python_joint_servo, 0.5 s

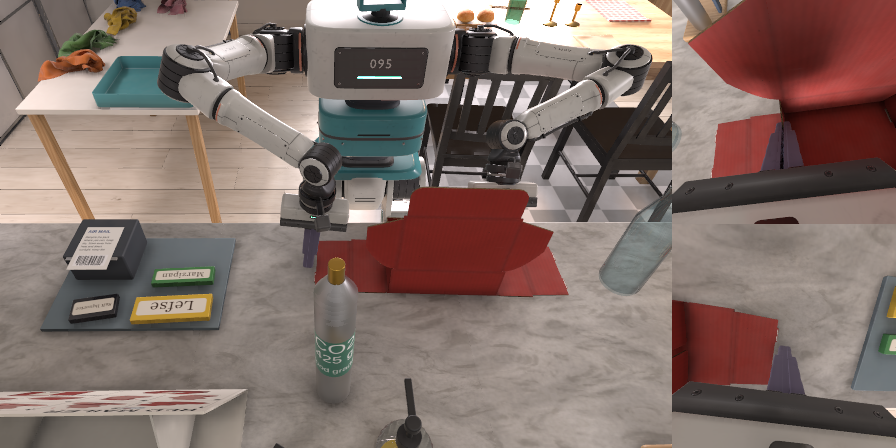R joints 107 29 -117 99 -80 76 -114, 460 -160 28, 0 -11 -99, -3 -99 11, 0. L joints 105 60 -116 130 -128 65 -101, 487 234 52, 57 -2 -82, -3 -100 0, 2. Torso joints 382. Base. Camera 1107 -128 776, -71 3 -70, 2 100 2
right.servo_j([1.875, 0.512, -2.040, 1.729, -1.393, 1.327, -1.981])
right.gripper.move(0.000)
left.servo_j([1.837, 1.046, -2.031, 2.265, -2.226, 1.130, -1.756])
left.gripper.move(0.002)
torso.move(0.382)
base.move(0.000, 0.000, 0.000)

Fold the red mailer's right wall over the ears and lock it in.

right.servo_j([1.869, 0.510, -2.040, 1.717, -1.393, 1.326, -1.990])
left.servo_j([1.821, 1.038, -2.040, 2.251, -2.233, 1.116, -1.756])
left.gripper.move(0.000)
